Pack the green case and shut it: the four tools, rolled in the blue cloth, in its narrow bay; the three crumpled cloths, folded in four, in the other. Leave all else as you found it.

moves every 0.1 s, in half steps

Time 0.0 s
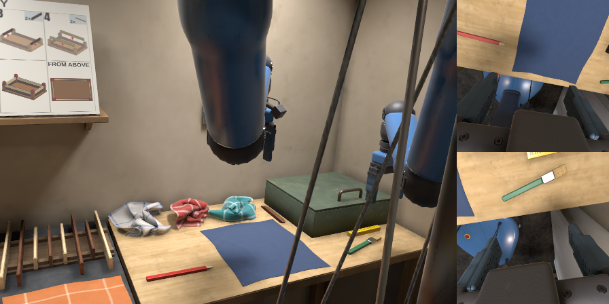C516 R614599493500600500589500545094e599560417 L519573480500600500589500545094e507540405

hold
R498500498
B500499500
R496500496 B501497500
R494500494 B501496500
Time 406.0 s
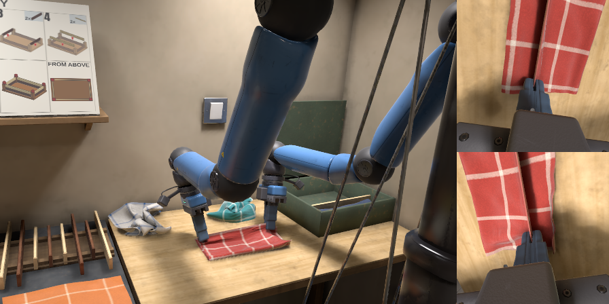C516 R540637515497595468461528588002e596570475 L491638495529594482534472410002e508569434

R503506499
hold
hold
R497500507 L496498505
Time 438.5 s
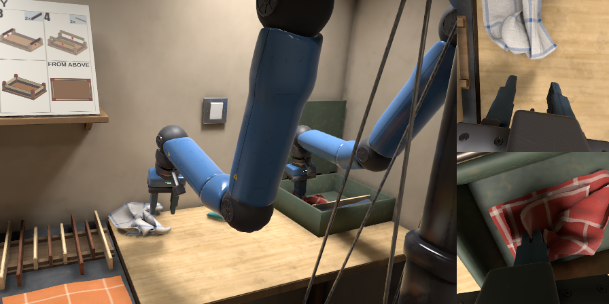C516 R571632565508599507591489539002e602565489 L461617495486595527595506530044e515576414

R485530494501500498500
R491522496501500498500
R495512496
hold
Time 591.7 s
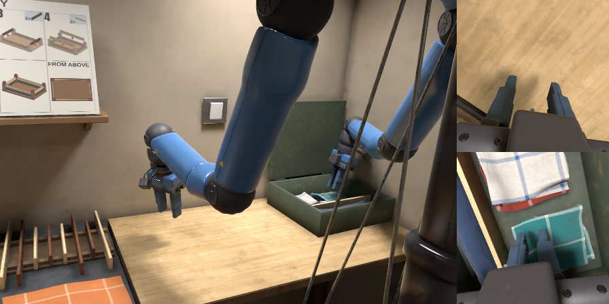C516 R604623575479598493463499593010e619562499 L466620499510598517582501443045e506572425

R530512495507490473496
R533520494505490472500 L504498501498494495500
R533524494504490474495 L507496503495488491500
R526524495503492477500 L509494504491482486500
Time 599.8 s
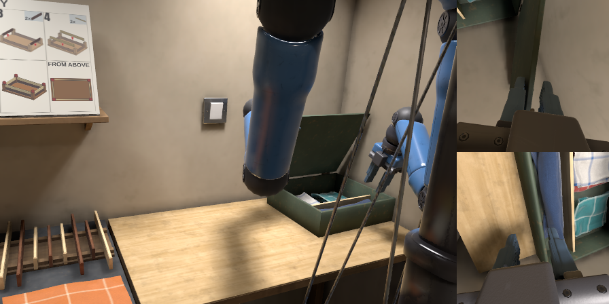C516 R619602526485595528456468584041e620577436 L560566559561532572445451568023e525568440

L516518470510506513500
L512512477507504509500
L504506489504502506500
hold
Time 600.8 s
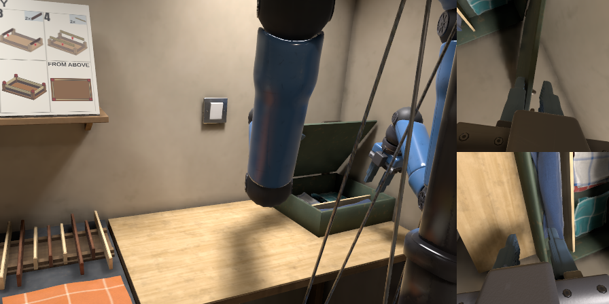C516 R619602526485595528456468584041e620577436 L563570553560533573453441566023e526571433

L517524468511504515500
L518530466513504516500
L519534464515504517500
L519538464516506515500
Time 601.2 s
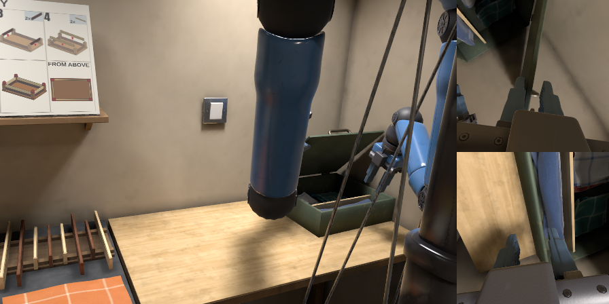C516 R619602526485595528456468584041e620577436 L567576545558533574463430561023e527574424

L518540466516506515500
L517542468516506515500
L516542470517506516500
L513544473517504516500
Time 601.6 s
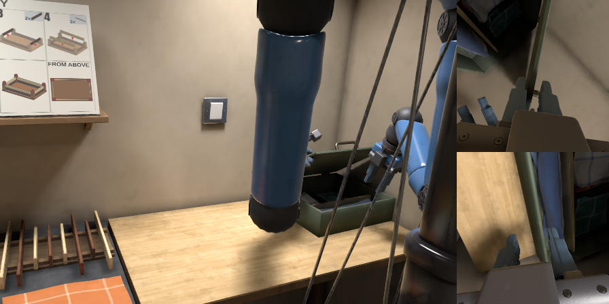C516 R619602526485595528456468584041e620577436 L571586538558530575475418552020e527576415

L513546473517504516500
L512546477517502516500
L510544480516502513500
L509542484516502513500
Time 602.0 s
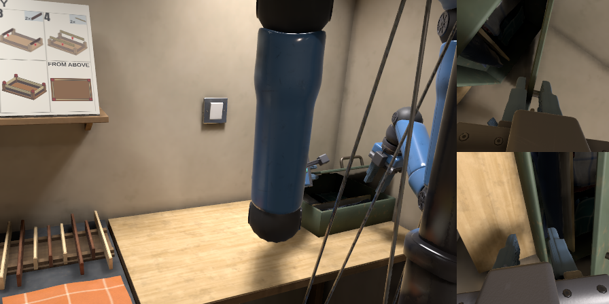C516 R619602526485595528456468584041e620577436 L573596533556527578486410541021e527577408

L508542486516502513500
L509538488515502510500
R500498500500500500497 L506534491513500510500
R498490506 L505528493512500507500
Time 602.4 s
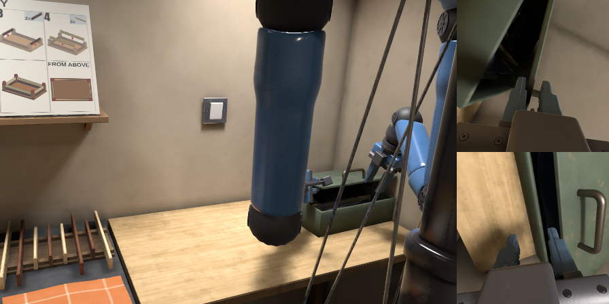C516 R619601526485595528456468584041e620577436 L575605530555522581494405530021e527578406

R494480515498500499500 L504522495510500506500
R488474523 L503516497507500505500
R484476530498500499495 L501510498504500501500
R482484534496500499500 L501504498502500501500
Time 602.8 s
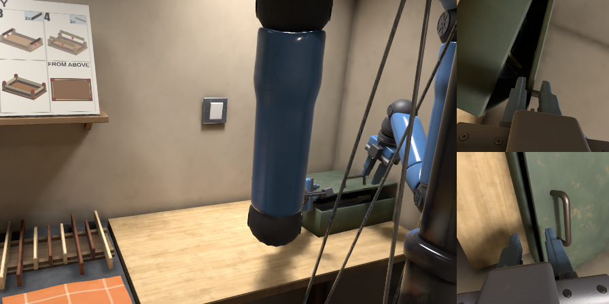C516 R616597531486595527455469584034e621578444 L575609529554519582498403524021e527578406

R483494536496500499500
R481498538496500499500
R478498539
R482498534498500499500
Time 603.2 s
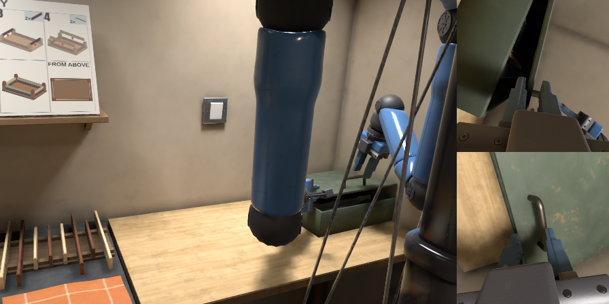C516 R612596539487596525455472585034e621578455 L575609529554519582498403524021e527578406

R487500527498500499497
R492500514
hold
R501498498
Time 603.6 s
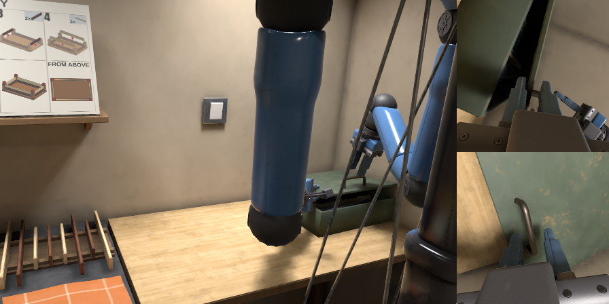C516 R610596543487596524455473585031e621577459 L575609529554519582498403524021e527578406

hold
hold
hold
R500506500498500499500
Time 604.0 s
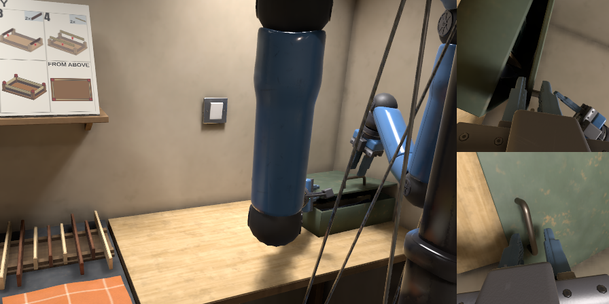C516 R610596543487596524455473585031e621577459 L575609529554519582498403524021e527578406

R499514502496500499500
R499520504495500496500
R499522504495500496500
R499526502494500498500
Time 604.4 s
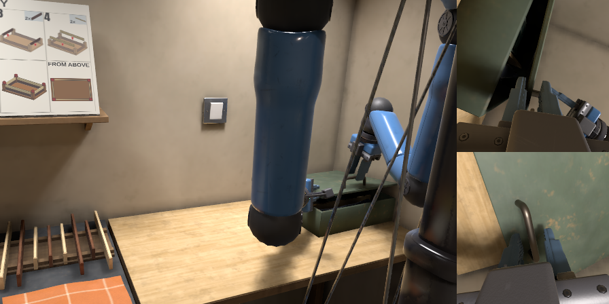C516 R610601544489597520454477586031e621577460 L575609529554519582498403524021e527578406

R499526502494500498500
R499520502494500498500
R499514502496500499500
R500508500
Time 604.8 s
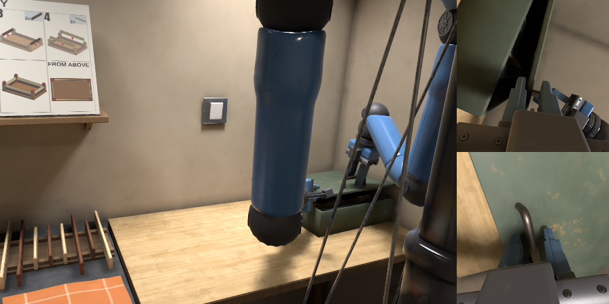C516 R609605544491598517454481587031e620577460 L575609529554519582498403524021e527578406

hold
hold
R500498500500500500483
hold
hold
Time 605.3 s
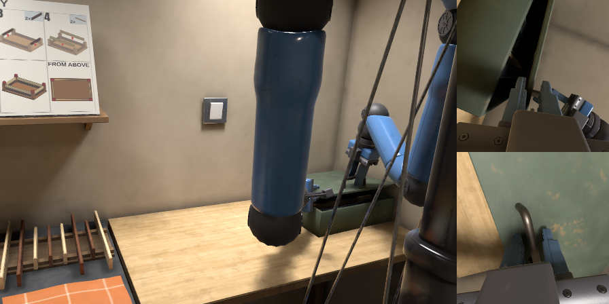C516 R609605544491598517454481587020e621577460 L575609529554519582498403524021e527578406

hold
hold
hold
R501500498500500500486
hold
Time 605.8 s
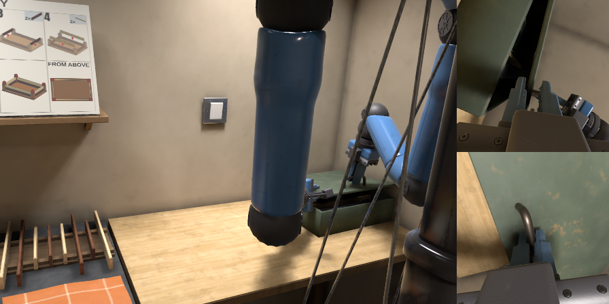C516 R609605544491598517454481587010e621577460 L575609529554519582498403524021e527578406

hold
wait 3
L500498500500500500511
hold
hold
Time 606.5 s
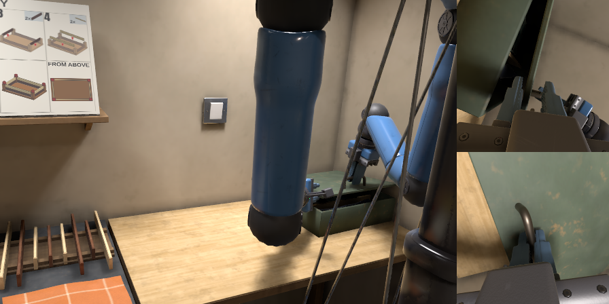C516 R609605544491598517454481587010e621577460 L575609529554519582498403524032e527578406

hold
R500496500 L499500493
L494496483
L486494471500500500503
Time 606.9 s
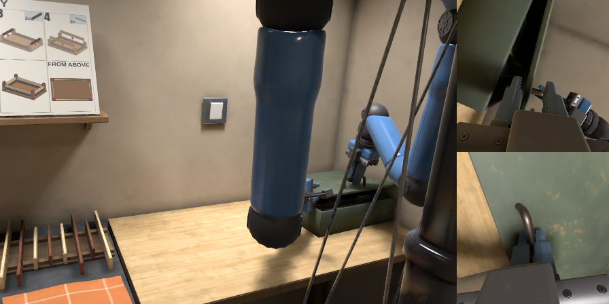C516 R609605544491598516454481587010e621577460 L574609527554519582498403524035e526578404

L479492461
L474490462
L467490470
R500498500 L464492477500500500505
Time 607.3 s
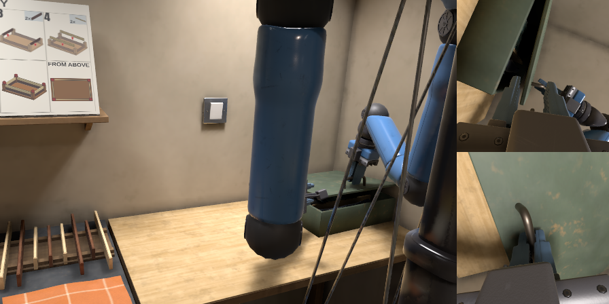C516 R609605544491598516454481587010e620577460 L568607519554520582498403525040e525578395

R501502498499500497500 L461492478
R501508496 L460492477500500500504
R502512494496498499500 L459490479
R502516494494498498500 L457492478500500500504
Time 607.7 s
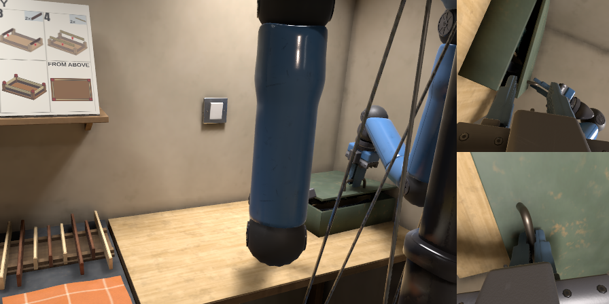C516 R610608543492599514454484587010e620577460 L558605514554520582498403525048e525577389

R502518494495500496500 L457492478
R502518494495500496500 L461492480
R502518494 L469494486
R501516496496500499500 L480498490
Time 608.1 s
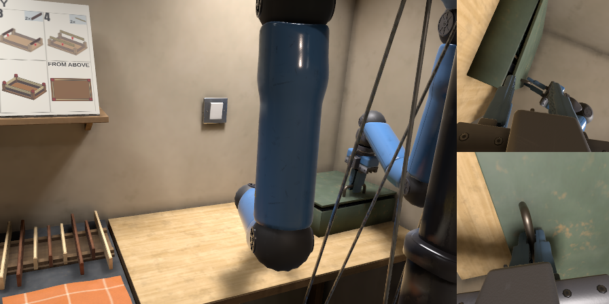C516 R610612542494599511454487588010e620577460 L551604510554520582498403525048e527577385

R501514496494500498500
R501510498 L498498499501500498503
R501508498498500499500
R501506498498500499500
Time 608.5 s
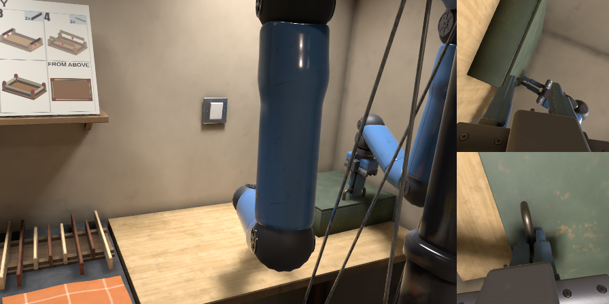C516 R611614542495599509454490588010e620577460 L550603510554519582497403524050e527577384

hold
R501506498
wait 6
L501500503
hold
hold
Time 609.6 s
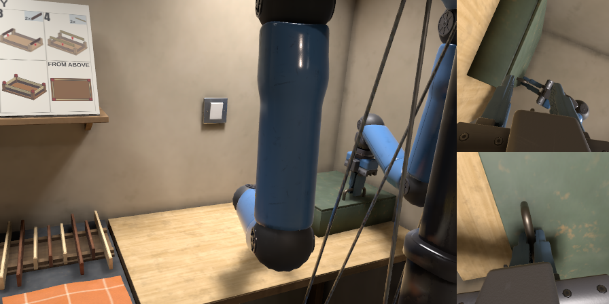C516 R611614542495599509453490588010e620577460 L550604510554519582497403524051e527577384

hold
R501504498500500500516
R501502498500500500530
R501496498
R501488498500500500533
R500478500502500501500
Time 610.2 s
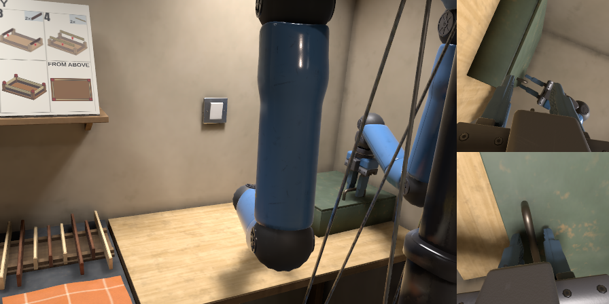C516 R611613542495599509453490588038e620577460 L550604510554519582497403524051e527577384

R498472499506500502509
R501464496510500506500
R503458493512500507504
R503460488512500507500
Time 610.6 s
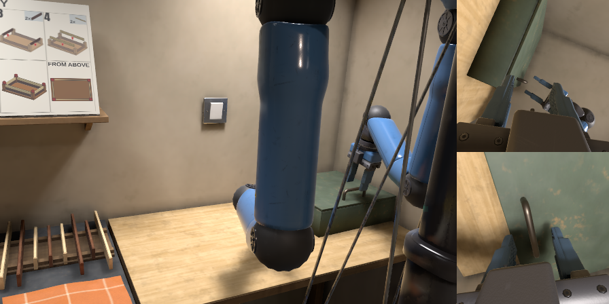C516 R611606541491598516454482587051e621577458 L550604510554519582497403524051e527577384

R504466484510502506504
R503470475510504506500
R500472468510504506503
R499478459510504506500
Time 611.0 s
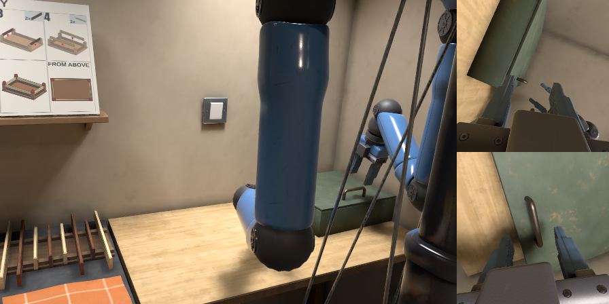C516 R611598536487596525457472586057e621578450 L550604510554519582497403524051e527577384

R501482455510502506500
R501486460509502506500
R500492468505502504500
R500498483
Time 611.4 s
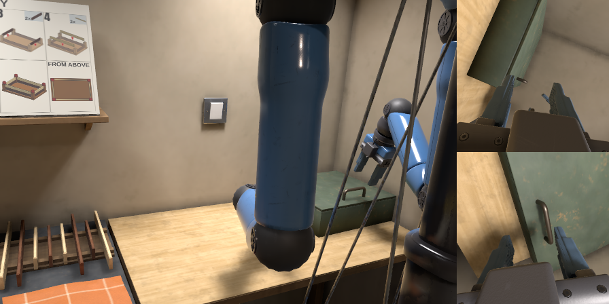C516 R611595527484594531460465585058e622577438 L550603510554519582497403524051e527577384

R500500496500500500503
R500500500500500500500
hold
hold
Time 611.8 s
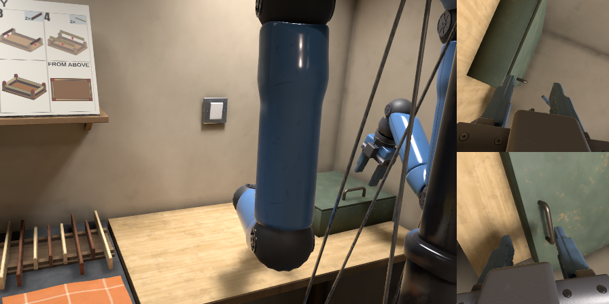C516 R611595526484594531460465585058e622577437 L550604510554519582497403524051e527577384

hold
hold
hold
hold
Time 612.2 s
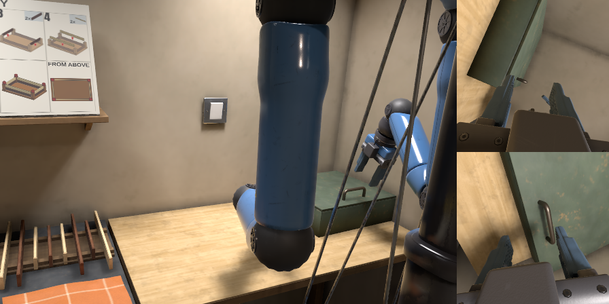C516 R612595526484594531460465585061e622577437 L550604510554519582497403524051e527577384

hold
hold
hold
hold
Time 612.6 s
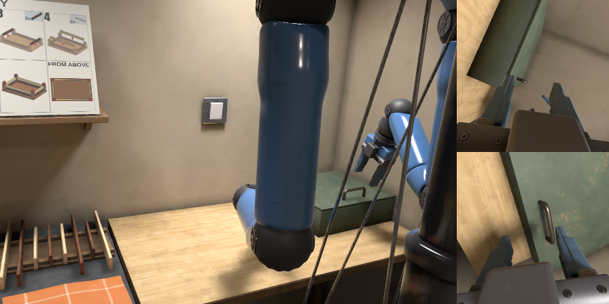C516 R612595526484594531460465585061e622577437 L550604510554519582497403524051e527577384

hold
hold
hold
hold
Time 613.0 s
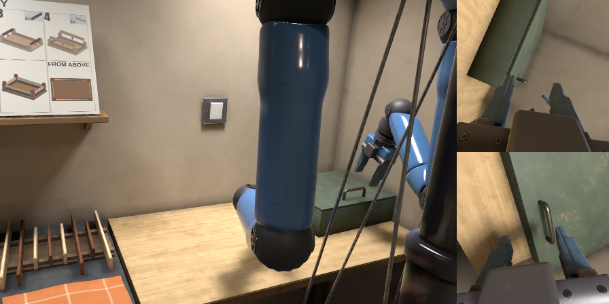C516 R612595526484594531460465585061e622577437 L550604510554519582497403524051e527577384

done
